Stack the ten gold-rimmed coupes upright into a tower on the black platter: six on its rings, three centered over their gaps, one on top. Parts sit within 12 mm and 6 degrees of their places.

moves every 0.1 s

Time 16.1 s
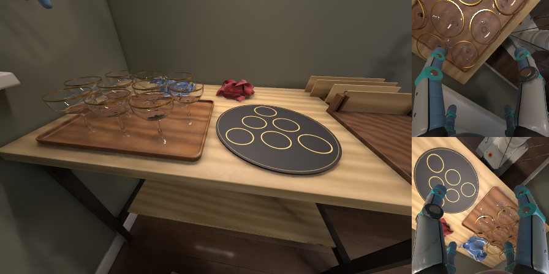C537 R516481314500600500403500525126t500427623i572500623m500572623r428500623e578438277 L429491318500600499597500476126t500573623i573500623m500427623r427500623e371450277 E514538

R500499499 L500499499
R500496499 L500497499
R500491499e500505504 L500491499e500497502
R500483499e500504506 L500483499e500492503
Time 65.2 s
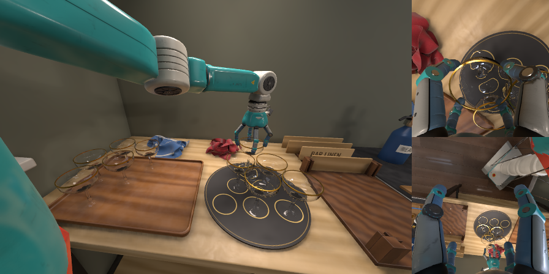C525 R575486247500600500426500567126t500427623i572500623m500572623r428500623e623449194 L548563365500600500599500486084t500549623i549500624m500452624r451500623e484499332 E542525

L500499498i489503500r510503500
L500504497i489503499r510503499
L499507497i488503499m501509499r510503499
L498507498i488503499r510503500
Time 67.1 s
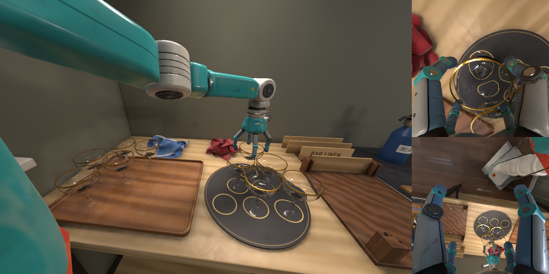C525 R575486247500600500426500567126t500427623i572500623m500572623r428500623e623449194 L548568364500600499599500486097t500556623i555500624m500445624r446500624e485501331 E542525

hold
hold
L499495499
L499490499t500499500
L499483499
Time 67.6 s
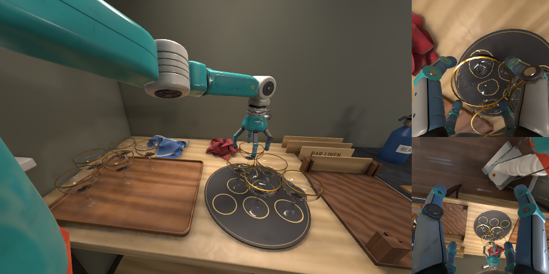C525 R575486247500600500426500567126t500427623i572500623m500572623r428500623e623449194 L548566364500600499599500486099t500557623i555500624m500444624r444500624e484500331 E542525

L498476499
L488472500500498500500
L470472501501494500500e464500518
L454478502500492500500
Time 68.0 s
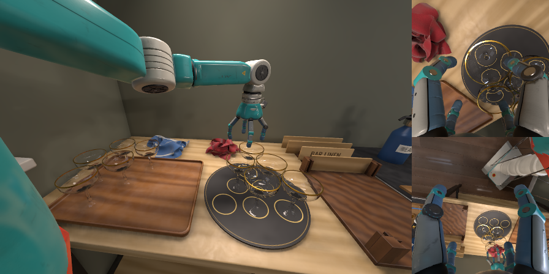C524 R575486247500600500426500567126t500427623i572500623m500572623r428500623e623449194 L542556364500600500600500490098t500556623i555500624m500444624r444500624e475498337 E542525

L446488502500491500500
L444495502500491501500
L445498502500491501500
L444498502499491500500
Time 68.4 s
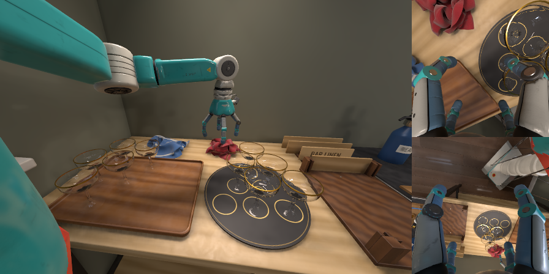C524 R575486247500600500426500567126t500427623i572500623m500572623r428500623e623449194 L519553366500600501600500504098t500556623i555500624m500444624r444500624e450500342 E542525

L443498502499491500500
L443498502500491500500
L445499502500491500500
L445499502500491500500
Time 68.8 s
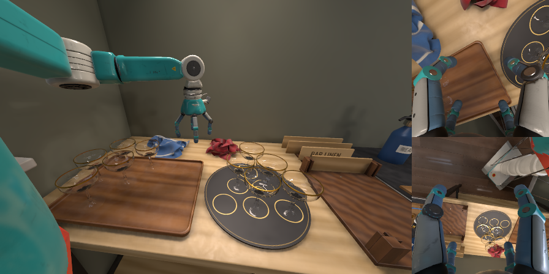C524 R575486247500600500426500567126t500427623i572500623m500572623r428500623e623449194 L494553367500600501598500518098t500556623i555500624m500444624r444500624e427497340 E542525

L444498503500491500500
L444499503499492500500
L444500502499492500500e459483483
L445503502500491501500
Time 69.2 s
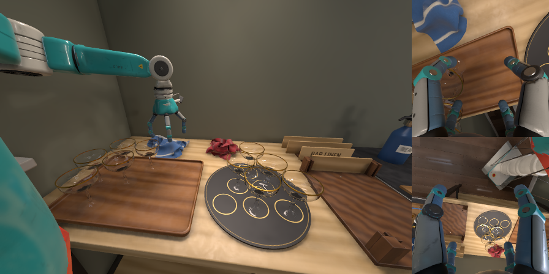C524 R575486247500600500426500567126t500427623i572500623m500572623r428500623e623449194 L467553369500600500595500532098t500556623i555500624m500444624r444500624e407489333 E542525

L445507503500491501500
L450511503500491500500
L459514502500493500500
L472513501500495500500
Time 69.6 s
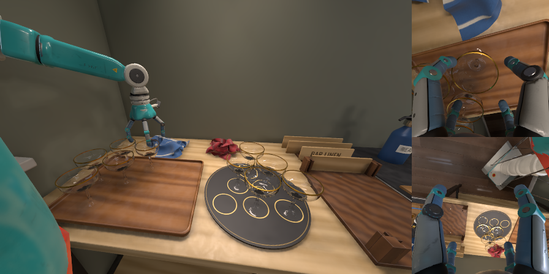C524 R575486247500600500426500567126t500427623i572500623m500572623r428500623e623449194 L449557370500600500591500542098t500556623i555500624m500444624r444500624e395481326 E542525

L487506501
hold
hold
hold
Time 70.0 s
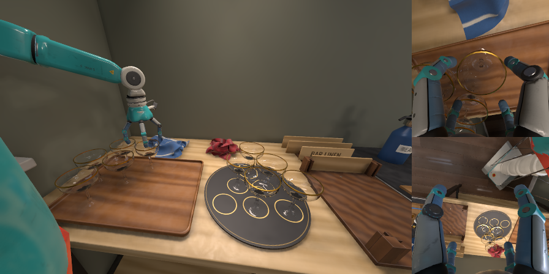C524 R575486247500600500426500567126t500427623i572500623m500572623r428500623e623449194 L445559370500600500590500544098t500556623i555500624m500444624r444500624e394480325 E542525

L501505500
L502511500
L501514500
L500514500
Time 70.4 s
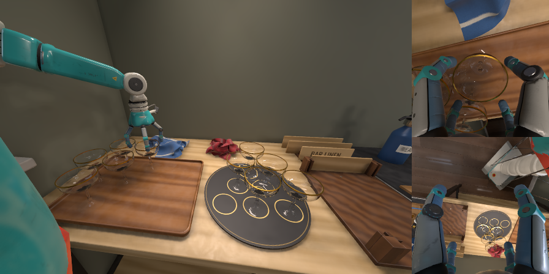C525 R575486247500600500426500567126t500427623i572500623m500572623r428500623e623449194 L446564370500600500590500544098t500556623i555500624m500444624r444500624e395484326 E542525

L499511500
L500508499
L500504500
hold
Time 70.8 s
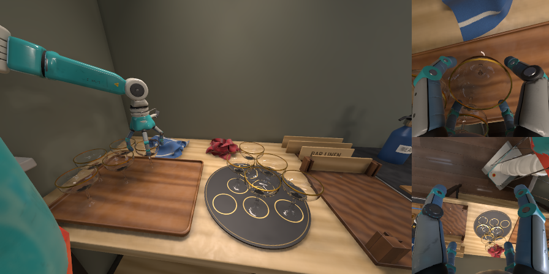C524 R575486247500600500426500567126t500427623i572500623m500572623r428500623e623449194 L446568370500600500590500544098t500556623i555500624m500444624r444500624e395487326 E542525

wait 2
Lt500492500i493500500m500507500r507500500
Lt500489500i490500500m500511500r510500500
Lt500493500i496500500m500505500r505500500
L499499499t500499500i497500500m500502500r502500500
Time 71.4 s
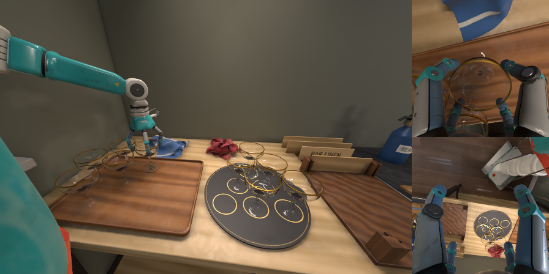C524 R575486247500600500426500567126t500427623i572500623m500572623r428500623e623449194 L446568370500600500590500544086t500549623i550500624m500450624r450500624e395487326 E542525

Lt500497500i492500500m500508500r507500500
Lt500493499i488500499m500512499r511500499
L500496499
L500492500t500493500
L503486499
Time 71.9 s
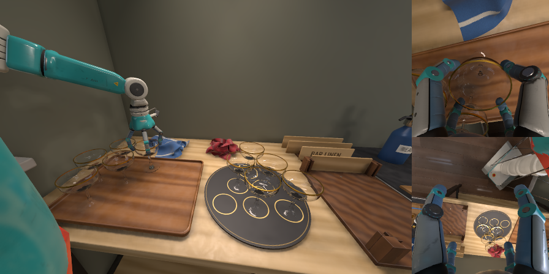C525 R575486247500600500426500567126t500427623i572500623m500572623r428500623e623449194 L446567370500600500590500544084t500549623i549500623m500452623r452500623e395486326 E542525

L506479495r509500500
L514473489m500510500
L525472482
L534477477
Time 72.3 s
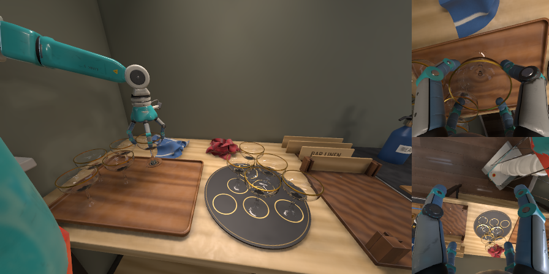C524 R575486247500600500426500567126t500427623i572500623m500572623r428500623e623449194 L453557366500600500590500544084t500549623i549500623m500451623r451500624e396481327 E542525

L540485473
L542492471499501500500
L543496471
L543499471500501500500
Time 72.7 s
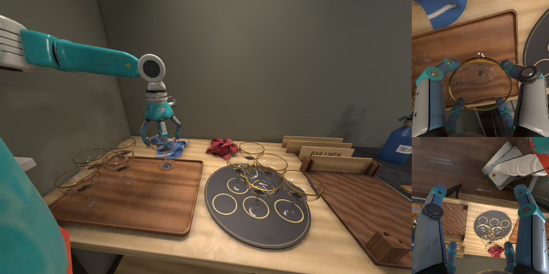C525 R575486247500600500426500567126t500427623i572500623m500572623r428500623e623449194 L471553354500600500590500543084t500549623i549500623m500451624r451500624e403488331 E542525

L543502471
L543504472
L543506472
L543508471500501499500
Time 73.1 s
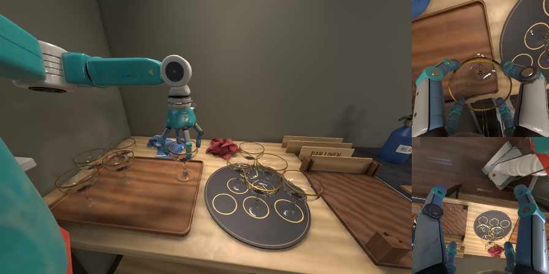C525 R575486247500600500426500567126t500427623i572500623m500572623r428500623e623449194 L490555342500600500590500543084t500549623i549500623m500451624r451500624e418500336 E542525

L543509471
L542509472
L540510474500501500500
L535509477
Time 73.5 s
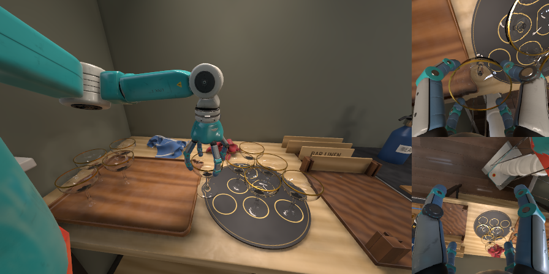C525 R575486247500600500426500567126t500427623i572500623m500572623r428500623e623449194 L508560330500600500591500542084t500549623i549500623m500451624r451500624e436510337 E542525

L528507481
L518504487
L507501494
Li490501500r510501500
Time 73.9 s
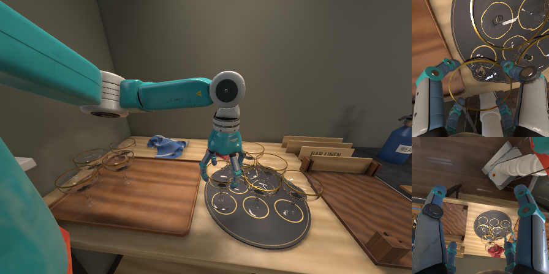C524 R575486247500600500426500567126t500427623i572500623m500572623r428500623e623449194 L517563324500600500591500541084t500549623i549500623m500451624r451500624e445513336 E542525

Li490501500r510501500
Li490501500r510501500
L501501500i489501499r509501499
L504504500i489501499r509501499
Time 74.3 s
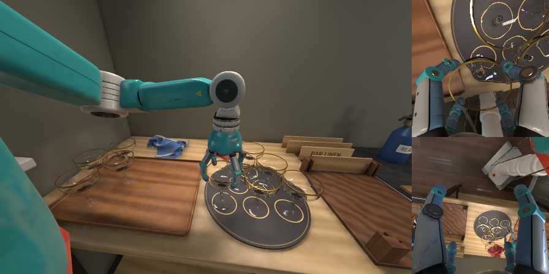C524 R575486247500600500426500567126t500427623i572500623m500572623r428500623e623449194 L517563325500600500591500541084t500549623i549500624m500451624r452500624e445513336 E542525

L505507500i489501499r509501499
L504507501i490502499r509502499
L502506500i490502500r509502500
L500505500i490502500r509502500
